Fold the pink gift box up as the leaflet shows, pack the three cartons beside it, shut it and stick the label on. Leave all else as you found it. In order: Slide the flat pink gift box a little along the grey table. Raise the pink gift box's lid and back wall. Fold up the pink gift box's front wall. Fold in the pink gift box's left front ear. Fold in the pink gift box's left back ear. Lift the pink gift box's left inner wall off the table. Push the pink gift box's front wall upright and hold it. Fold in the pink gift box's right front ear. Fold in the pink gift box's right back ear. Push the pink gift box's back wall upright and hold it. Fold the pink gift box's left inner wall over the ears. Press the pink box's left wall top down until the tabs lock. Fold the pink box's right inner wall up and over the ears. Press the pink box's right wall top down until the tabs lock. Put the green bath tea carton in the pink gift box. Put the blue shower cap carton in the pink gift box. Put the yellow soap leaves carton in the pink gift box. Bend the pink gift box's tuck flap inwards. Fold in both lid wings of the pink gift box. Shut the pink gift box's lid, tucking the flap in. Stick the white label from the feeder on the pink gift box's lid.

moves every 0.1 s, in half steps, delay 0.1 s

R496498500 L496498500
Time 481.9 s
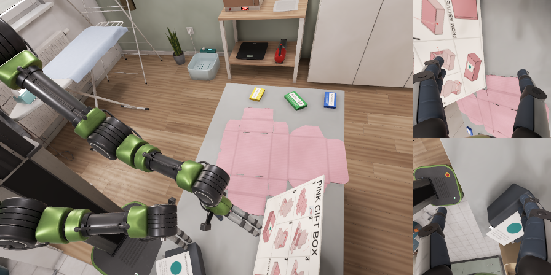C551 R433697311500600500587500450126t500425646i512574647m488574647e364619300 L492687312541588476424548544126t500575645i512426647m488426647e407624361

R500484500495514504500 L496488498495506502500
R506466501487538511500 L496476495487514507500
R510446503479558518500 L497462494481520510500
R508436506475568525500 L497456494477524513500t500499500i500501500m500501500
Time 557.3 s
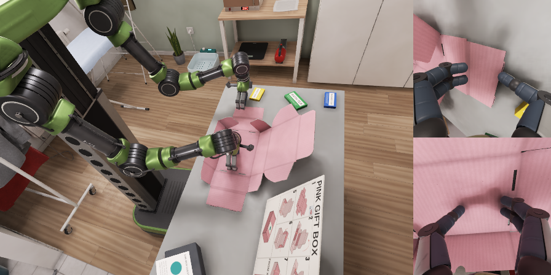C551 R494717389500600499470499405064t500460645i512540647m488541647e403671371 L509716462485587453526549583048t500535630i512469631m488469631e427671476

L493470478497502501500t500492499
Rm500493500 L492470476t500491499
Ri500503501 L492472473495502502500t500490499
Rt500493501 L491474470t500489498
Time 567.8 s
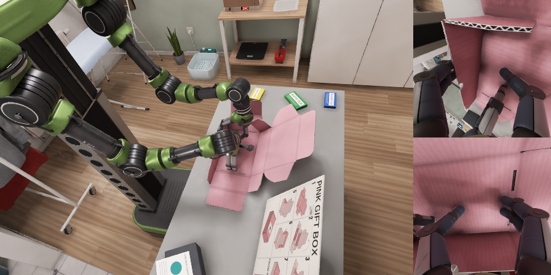C551 R494717389500600500470500405064t500459645i512540646m488540646e403671371 L491710416445583490582552474067t500539646i512456647m488453648e430668461

L505500498500500504500t500514500i500493498
Li500493498m500498498
L503500499
Rt500499501 Li500499500
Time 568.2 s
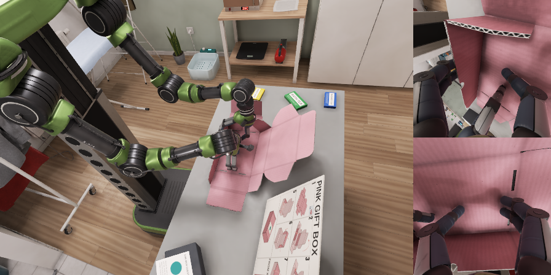C551 R494717389500600499470499405064t500459645i512540646m488540646e403671371 L492710416441580491579556475076t500546646i512453646m488452647e433667460

Lt500502500m500500499
L503510499502500505500m500501500
R496522498 L503518499504500509500
R496504498503498499500 L503518499505502507500m500501501
R496480498504492497500t500498501 L500516500506504505500
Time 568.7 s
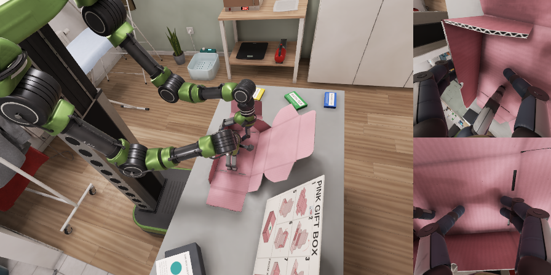C551 R494717389500600500470500405064t500459646i512540646m488540646e403671371 L492710416440579491578557475079t500547645i512452646m488450646e434666460

R497452494504482493500 Lt500504501m500505501
R498424487504472484500t500499500i500503501m500501501 Lt500506501i500503501m500508501
R496416478499458472500t500501499i500497499m500506500 Lt500508501i500505501m500510501
R492420469496448464500t500500499m500507500 Lt500510501i500506501m500511501
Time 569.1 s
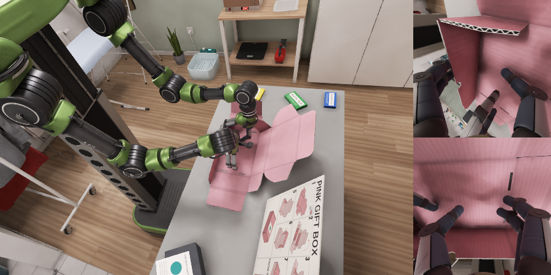C551 R494711388504600502478502403065t500457646i512545648m488534647e403671370 L493711415439579494578558475080t500543645i512448646m488445646e435666459

R489432465491442457500 Lt500510500i500507500m500512500
R486442463490442454500m500503500 Lt500511500i500507500m500513500
R480454465487444452500 Lt500511500m500513500
R473462465484446449500m500502500 Lt500512500i500506500m500513500
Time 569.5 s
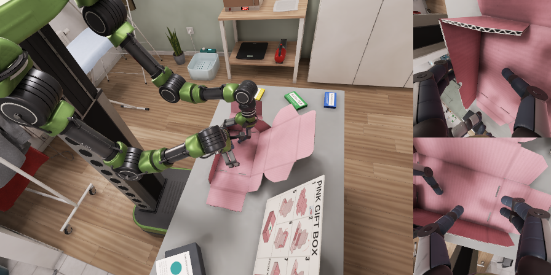C551 R492698382527596503510500400066t500457645i512541647m488540647e398673368 L493710416439579494578557475079t500545646i512450647m488448646e435666459

R465470468480450447500 Li500506500m500514500
R459474471479452446500t500499500i500501500 Lt500513499i500506500
R450480474475452449500 Li500506500m500515500
R447484477471452448500 Lt500514499
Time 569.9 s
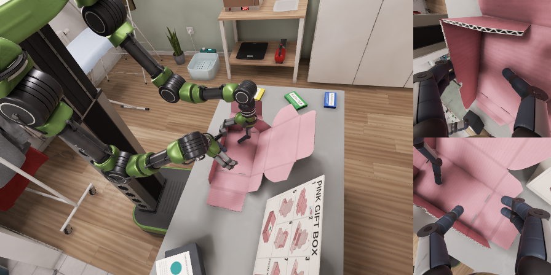C551 R488692377554584506537483409067t500457645i512541647m488542647e386676368 L492710416440580494578557475078t500546646i512452646m488449646e435666459

R444488477466452453500 Lm500515500
R442492481464450456500i500501500m500501500 Lt500514500
R442498481460450463500 Lm500515500
R443504484459448467500 Lt500515500i500505501
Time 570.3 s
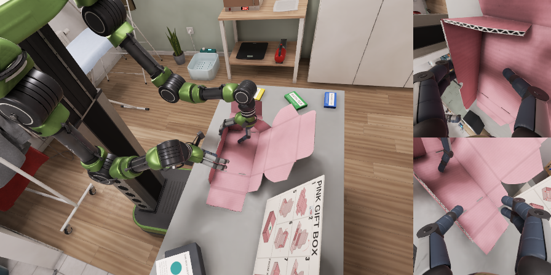C551 R478689373574567511552455427068t500457645i512542647m488542647e369677370 L492710416440579494578557475078t500547645i512453646m488450646e435666459

R448512484456446472500 Lt500515499m500515500
R453518487457444475500t500499500i500501500m500501500
R461528488458442480500 Lt500516498i500504500m500515499
R464534490458442485500 Lm500515499
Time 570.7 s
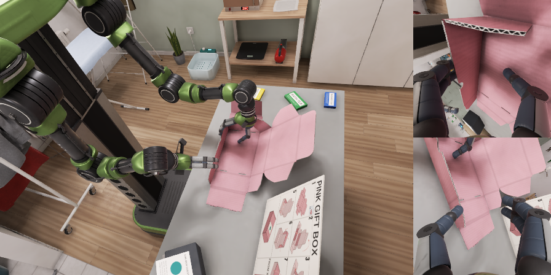C551 R469690370580556520559430460069t500457645i512543647m488543647e357677373 L492710416440580494578557475078t500547646i512453647m488451647e435666459

R471540491461438488500t500499500i500501500
R474542493464436490500t500499500m500501500 Li500502499m500515499
R482544495471432491500 Lt500516498
R488544496475432491500
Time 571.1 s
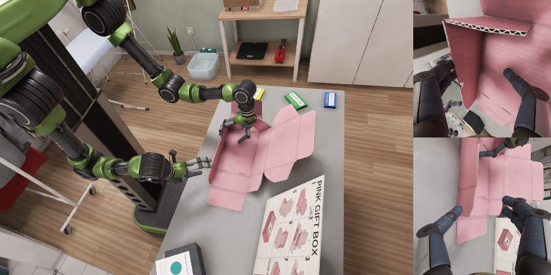C551 R463696369575555535560420499071t500456645i512543647m488543647e354676375 L492710416440580494578557475078t500548645i512454647m488452646e435666459

R502540501481430490500 Li500501500
R513532505486432488500
R515522506493450492500 Lt500517499
Li500501501
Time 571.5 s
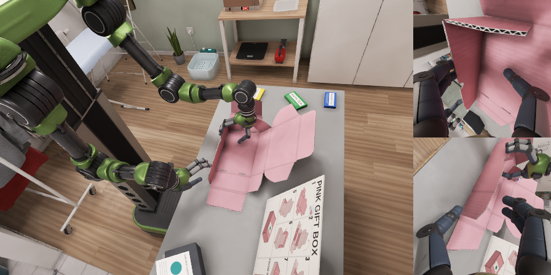C551 R461702369560557556548418531071t500455645i512543647m488544647e359677374 L492710416440580494578557475078t500548645i512454646m488452646e434666459

Li500500501
R502502501500498500500
hold
Lt500518498i500500499m500514500
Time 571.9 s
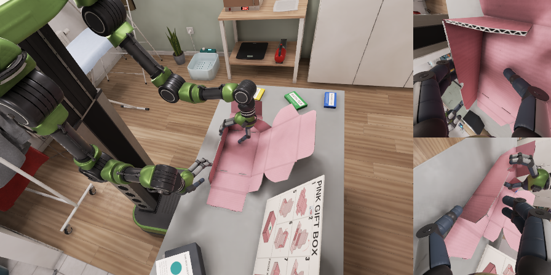C551 R462704370554556562542418538071t500455645i512543647m488544647e362677373 L492710416440580494578557475078t500548646i512453647m488452646e435666459

Li500499499
hold
Li500499500
R504502500
R506502501
hold
R504502502 Lt500519498
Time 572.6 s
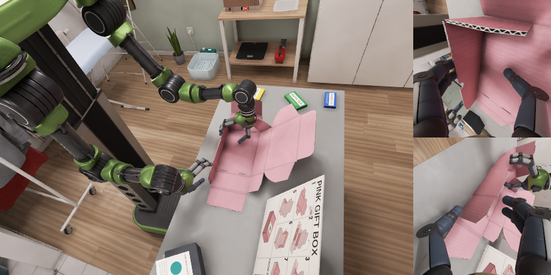C551 R462704370554556562542417538071t500455645i512543647m488544647e362677373 L492710416440580494578557475079t500548646i512452647m488452647e435666459

hold
hold
R532500503499486493500
R561500505498472486500 Lm500513499
R585502506497462480500
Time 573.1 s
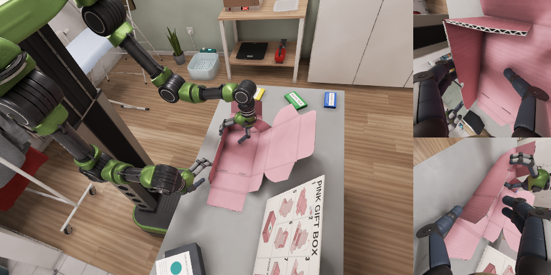C551 R463704370554556563541417538071t500455645i512543647m488544647e363677372 L492710416440580494578557475079t500549646i512452647m488453647e435666459

R591506507496460482500
R587504523498462483500 Lt500519497
R578502541500466487500
R561498561506468489500 Lm500512499
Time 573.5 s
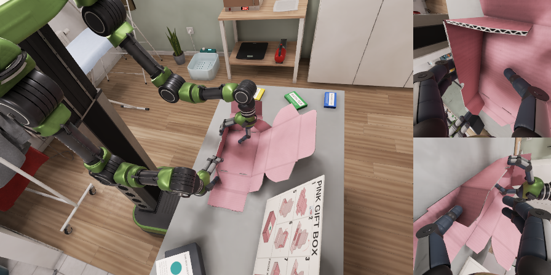C551 R477704372544552574522414547072t500455645i512544647m488544647e377677367 L492710416440580494578557475079t500549646i512452647m488453647e435666459

R541496573511472497500
R516496581516474504500 Lm500511500
R497496582521478511500
R483498568522484514500 Lm500510500
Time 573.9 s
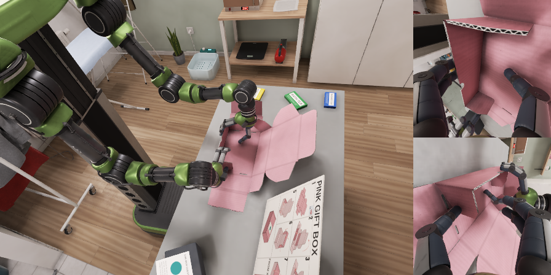C551 R485704383532546583511412545073t500454645i512544647m488544647e387676366 L492710416440580494578557475079t500549645i512452647m488454646e435666459

R477500549521490516500
R483502525516494513500t500502500
R494502503508498506500 Lm500510500
R516500465495502493500
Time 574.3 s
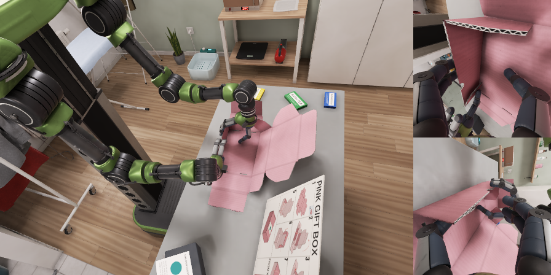C551 R481703393521538590515408536072t500454645i512544647m488544647e388675366 L492710416440580494578557475079t500549645i512452647m488453647e435666459

R529500427482504486500 Lt500519498
R523500397478506491500 Lm500510500
R504502385477506501500
R493504388482506504500t500499500 Lm500509500
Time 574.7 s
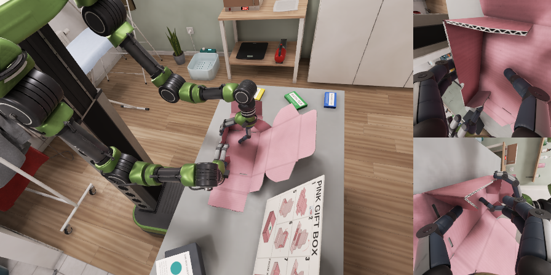C551 R484703384525543587511410541071t500456645i512544647m488544647e391675364 L492710416440580494578557475079t500549645i512452647m488453647e435666459

R499504398485502499500
R515506415487496486500
R532508431485490476500
R546510443483486468500
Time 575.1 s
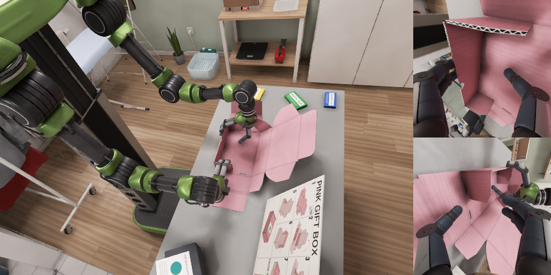C551 R484704366526550582511414549072t500455645i512544647m488544647e393674360 L492710416440580494578557475079t500549645i512452647m488453647e435666459

R554512449479484462500
R557512456478482461500
R556510462478482461500 Lm500508499
R540508476483488473500
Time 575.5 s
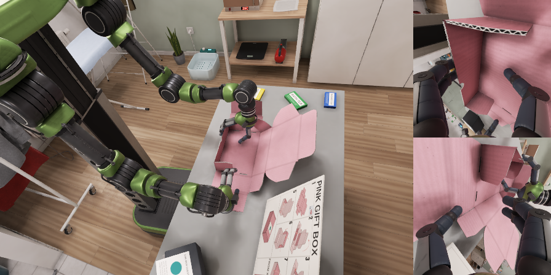C551 R493706356529553579489419558072t500455645i512544647m488544647e397673357 L492710416440580494578557475079t500549645i512452647m488453647e435666459

Lt500520498
hold
hold
hold
